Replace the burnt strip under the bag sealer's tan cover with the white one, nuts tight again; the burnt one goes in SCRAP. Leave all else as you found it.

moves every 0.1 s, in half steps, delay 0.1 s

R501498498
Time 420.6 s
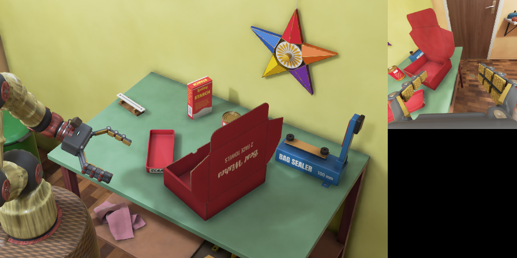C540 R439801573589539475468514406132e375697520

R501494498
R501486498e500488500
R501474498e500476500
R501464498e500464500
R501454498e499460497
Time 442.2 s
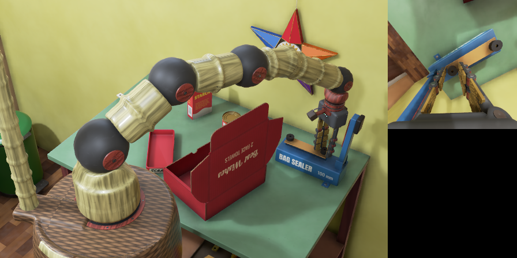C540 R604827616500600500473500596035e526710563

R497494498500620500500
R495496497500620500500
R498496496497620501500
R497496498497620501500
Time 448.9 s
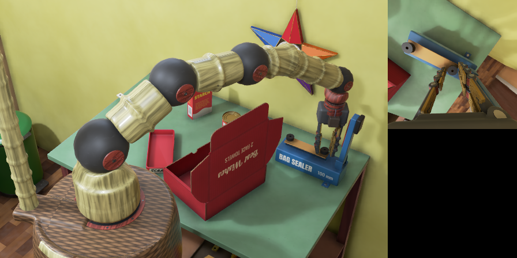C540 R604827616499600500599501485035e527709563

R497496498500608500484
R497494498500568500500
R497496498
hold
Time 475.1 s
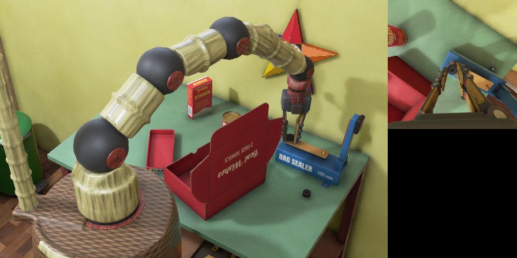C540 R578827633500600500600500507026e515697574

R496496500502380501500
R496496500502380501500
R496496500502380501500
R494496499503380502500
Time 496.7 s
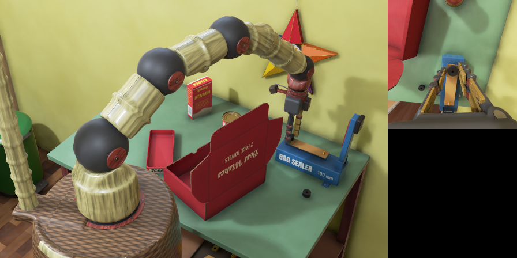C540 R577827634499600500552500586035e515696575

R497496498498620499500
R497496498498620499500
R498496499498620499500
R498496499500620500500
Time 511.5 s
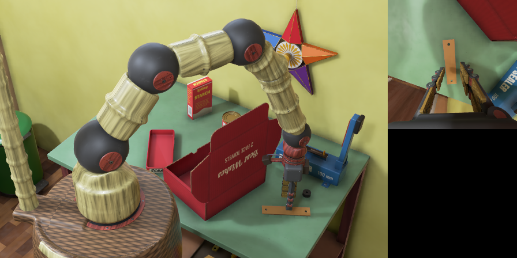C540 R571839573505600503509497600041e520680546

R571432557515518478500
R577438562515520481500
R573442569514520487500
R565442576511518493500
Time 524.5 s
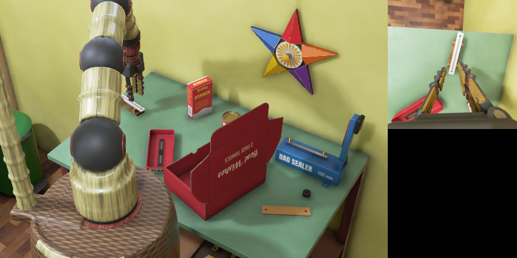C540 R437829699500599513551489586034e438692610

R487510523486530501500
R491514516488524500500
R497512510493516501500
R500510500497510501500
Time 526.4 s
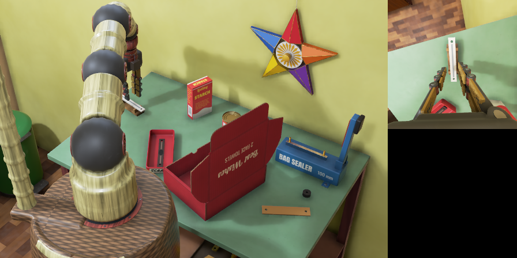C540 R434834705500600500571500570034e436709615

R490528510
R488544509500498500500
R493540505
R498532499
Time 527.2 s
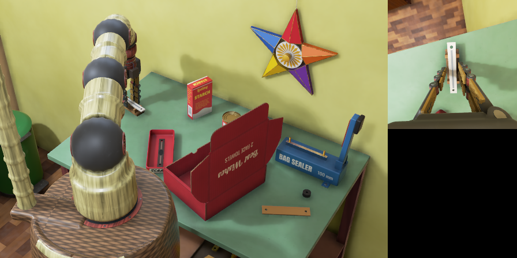C540 R432845708500600500570500571034e435721616

hold
hold
hold
hold
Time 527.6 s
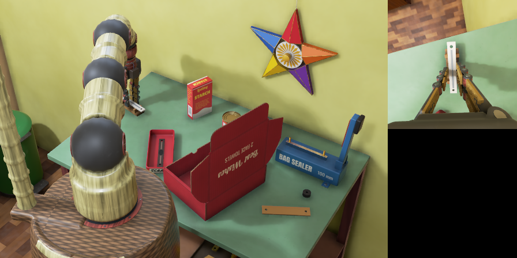C540 R432845708500600500570500571020e435722616

hold
hold
hold
R500470496503500499490
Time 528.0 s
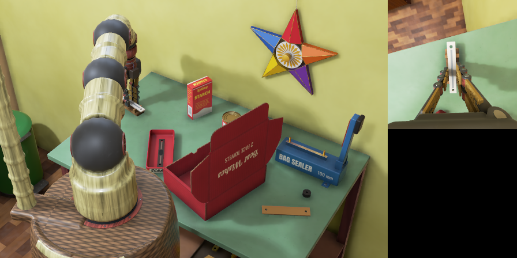C540 R432845708500600500570500571019e435722616

R503444495505498499500
R512408495513498501500
R522396485518498501500
R540388479523498499500
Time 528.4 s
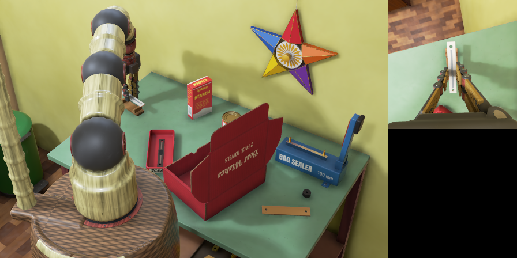C540 R432836707500600504570497572019e436709614

R556396470526496499500
R574410464527496497500
R585424456525498496500
R595442451522498494500
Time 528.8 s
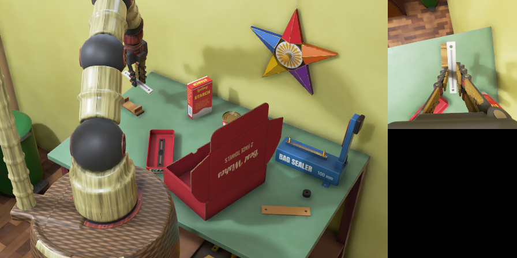C540 R443816702500597523568483571019e441680605

R600454449518498492500
R604468447517498491500
R605474445513500489500
R607484441509500489500
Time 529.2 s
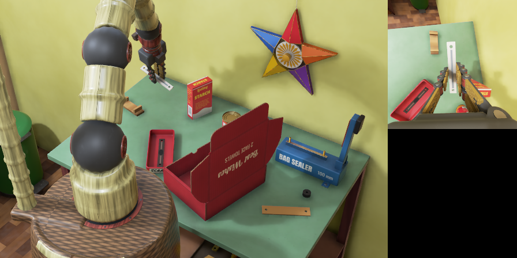C540 R462806693504593537566469569019e451666595

R608488444503498490500
R609494442499498490500
R611494443499498490500
R608498440497500489500
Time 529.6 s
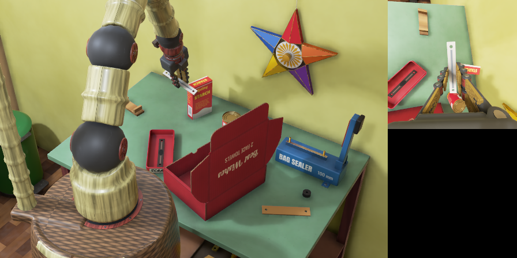C540 R484804682510591541563462568019e461660588

R610498441496500491500
R608496440496500491500
R609496442496498491500
R609496442496498491500
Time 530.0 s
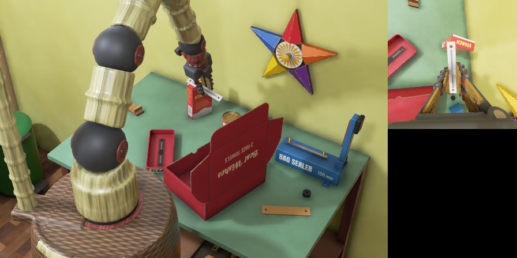C540 R506804670516591539560460569019e471659583

R609496442496500491500
R609496442496500491500
R607496441493500492500
R607498441491498492500
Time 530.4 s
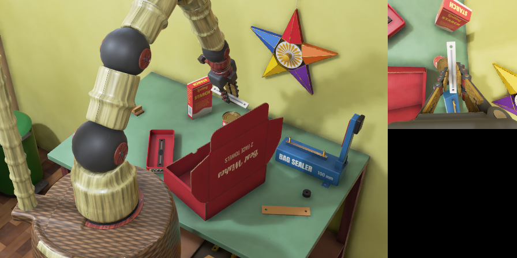C540 R530804657521591536556458571019e484659576

R607498441489498496500
R607500441486498501500
R604500442482500503500
R603504441480498507500
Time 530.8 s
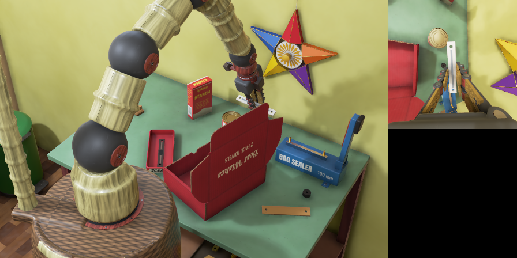C540 R550805647522593530555462575019e493661573

R602510443479498509500
R601516445477498512500
R598524445478498515500
R592536447479496516500
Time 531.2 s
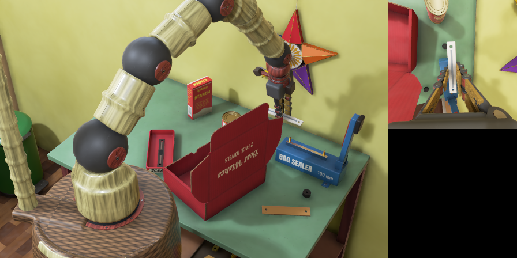C540 R571807636515597516556478580019e506669570

R584550449481496517500
R564562461485496514500
R540566474489498512500
R514552487494498506500
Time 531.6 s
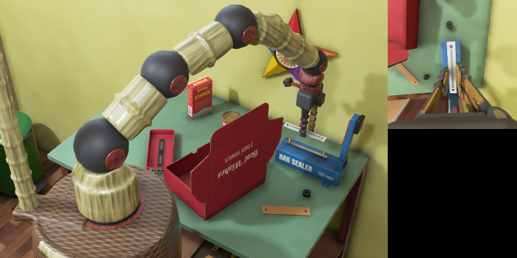C540 R589818626503600503556496583019e520688570

R500530496
R497508498
R495500497
hold
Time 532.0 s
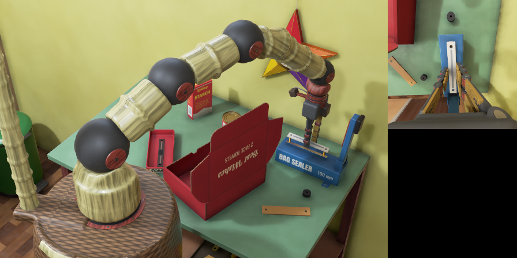C540 R592826625500600500555500584019e523697570

hold
hold
hold
hold
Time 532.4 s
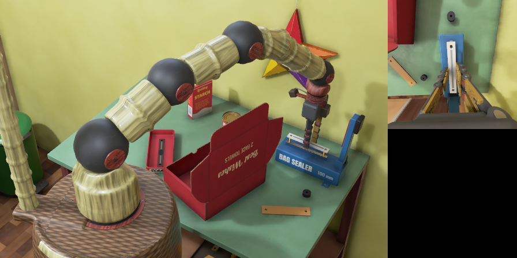C540 R592826625500600500555500584019e523697570

R493494501
hold
R493496501
hold
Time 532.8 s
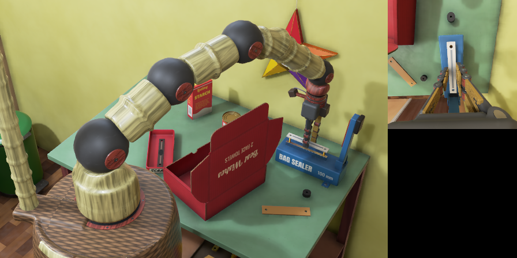C540 R591826625500600500555500584019e523697571

R497496498
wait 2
R498496496
R498498496
R498502496
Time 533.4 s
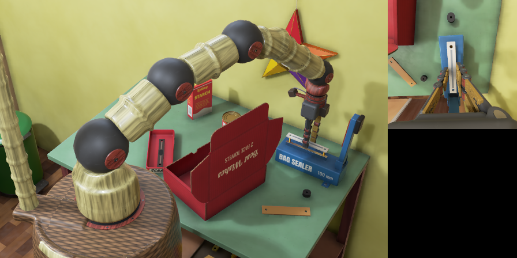C540 R591826625500600500555500584019e523697571

R497506498
R497508498
R497508498
R498508499
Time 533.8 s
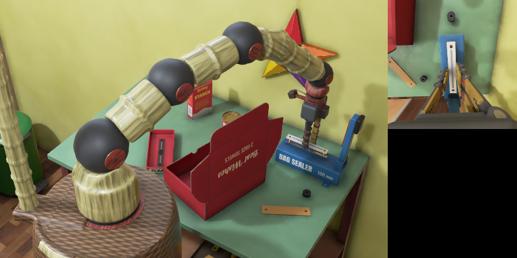C540 R591828625500600500555500584019e523698571

R498508499
R497506498
R497506498
R497508498
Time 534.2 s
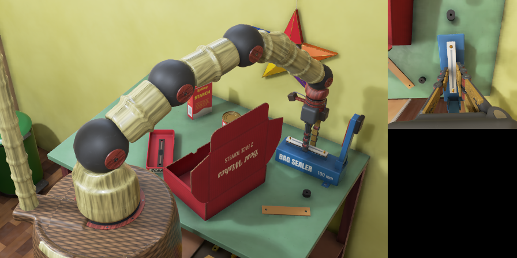C540 R591831625500600500555500584019e524700571

R497508498
hold
hold
hold
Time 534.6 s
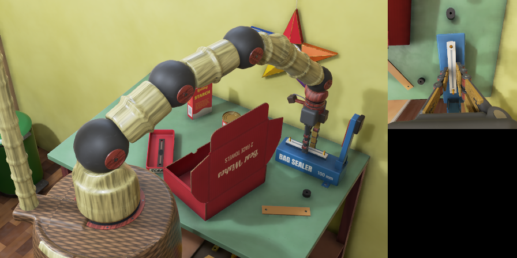C540 R591832625500600500555500584019e524702571

hold
hold
hold
R498498496
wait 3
R497498498500502500510
hold
R497496498502500501500
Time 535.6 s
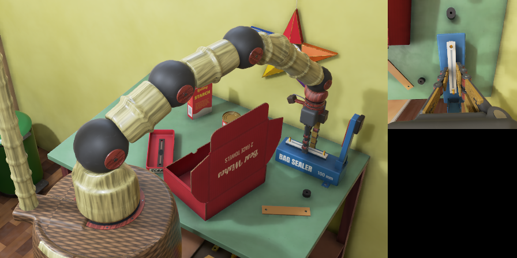C540 R591832625500600500555500583019e524702571

hold
hold
hold
hold
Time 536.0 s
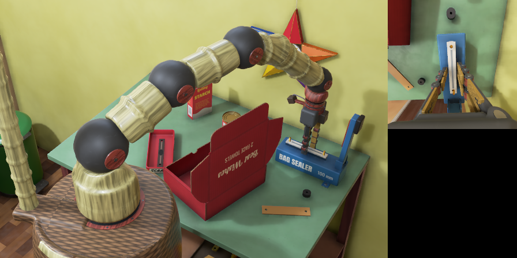C540 R591833625500600500555500583029e524702571

hold
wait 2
R497478498500500500519
R498458496501498498500
R504436489503492495500
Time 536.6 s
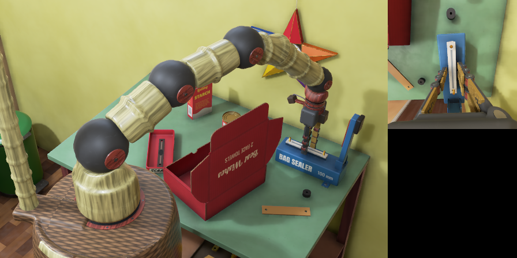C540 R591831625500600500555500583029e523699571

R509430473506486490500
R519434446510480483500
R525448420512478479500
R524470398510478478500
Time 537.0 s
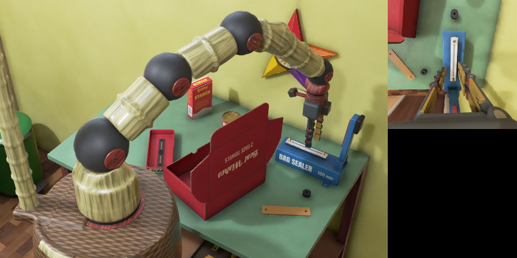C540 R593820620507600505547493588037e522686566

R511488391508478477500
R486504391506478478500
R464512397502480480500
R442518405494482490500
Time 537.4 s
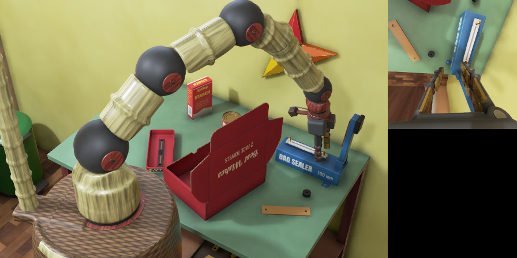C540 R595817596522596514529480594048e520670550

R428524413491482500500
R421532425488482509500
R417544432486482517500
R424558443482482524500
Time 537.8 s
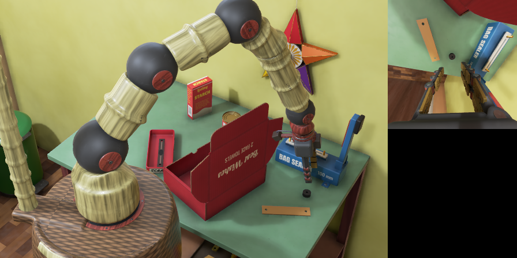C540 R583822581522597512518484597048e518667546

R436568454482484527500
R455572470486488524500
R473566482490490517500
R486548492494494510500
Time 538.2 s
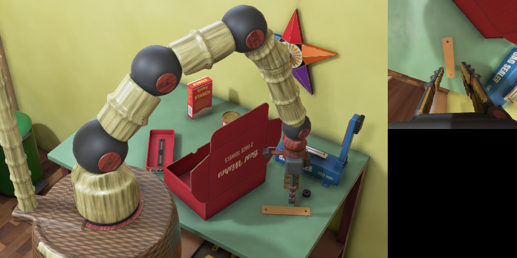C540 R571836572505600503508497600048e523675547

R493526496
R497506498
hold
hold
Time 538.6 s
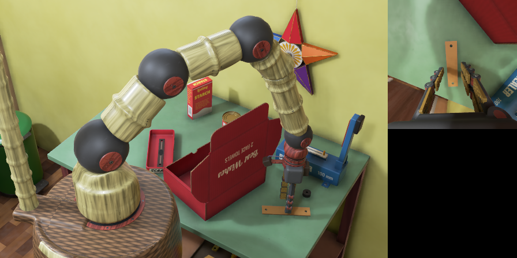C540 R569843571500600500506500600048e526681548

hold
hold
hold
hold
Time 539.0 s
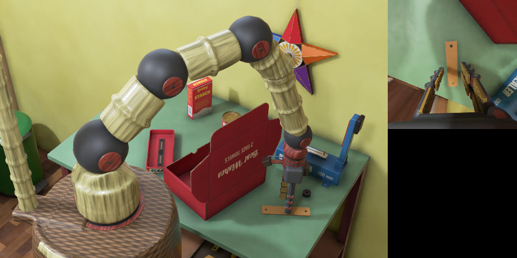C540 R569843571500600500506500600048e526681548

R497496501
hold
hold
R498496499500498500500
hold
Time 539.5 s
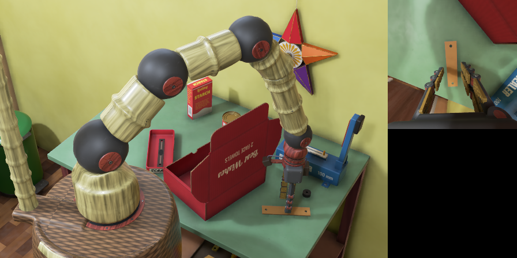C540 R569843571500600500506500600048e526681548

R499496497500500500500
hold
hold
hold
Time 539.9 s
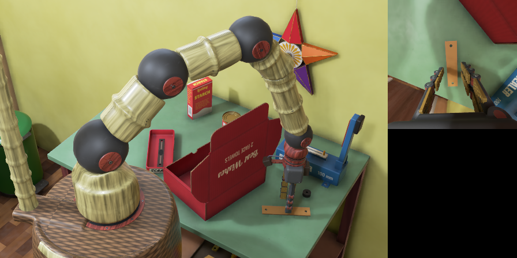C540 R570843571500600500505500600048e526682548

hold
R497510498
R495522497
R496528495
R499522497
R497516498
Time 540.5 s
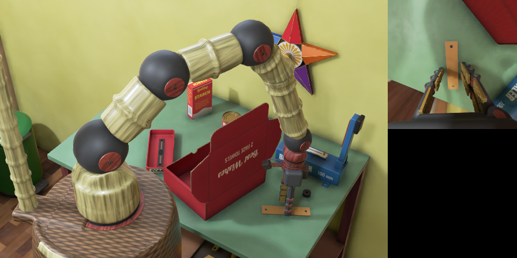C540 R569847571500600500505500600048e527685549

R495510497500502500478
R497502498
hold
hold
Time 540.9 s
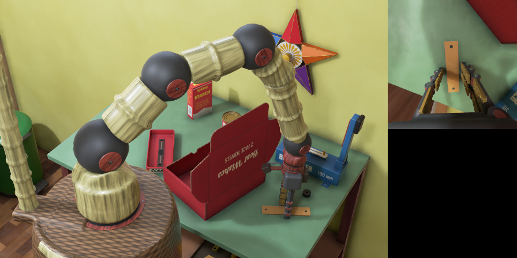C540 R569850571500600500506500600048e528687549

hold
hold
hold
hold
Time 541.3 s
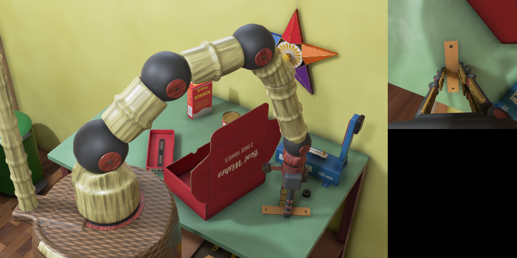C540 R569850571500600500506500600035e528687549

hold
hold
R498498499500500500490
hold
hold
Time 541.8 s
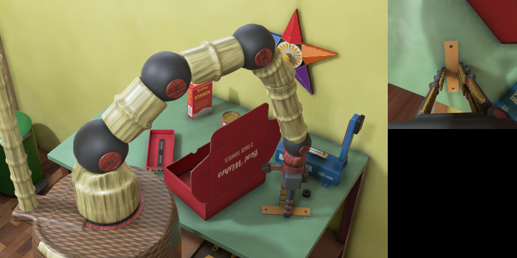C540 R569850571500600500506500600034e528687549

hold
hold
hold
R498476499501502498500
R502454501503506495500
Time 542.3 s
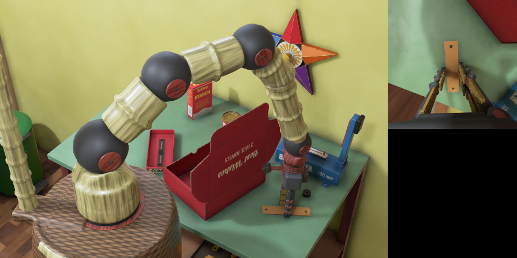C540 R569850571500600500506500600034e528687549

R513424505507512488500
R520412509511518481500
R541406521514522476500
R554414531516522477500
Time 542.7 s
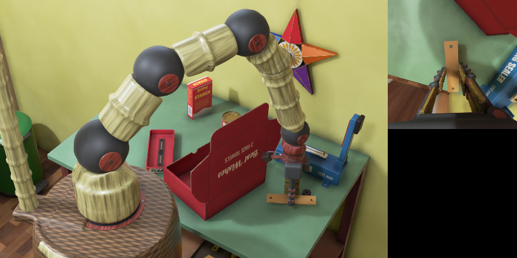C540 R574833573513599507517491598034e521673546

R567424545514520480500
R571434557513520485500
R566442570511520493500
R554450579509518500500
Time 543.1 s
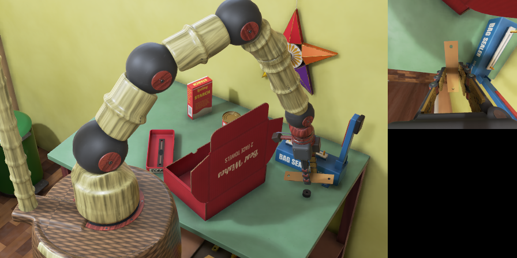C540 R586821582524596513528481594034e518668546

R538456591504516509500
R522464598501516514500
R508478603496518519500
R497490606493516521500
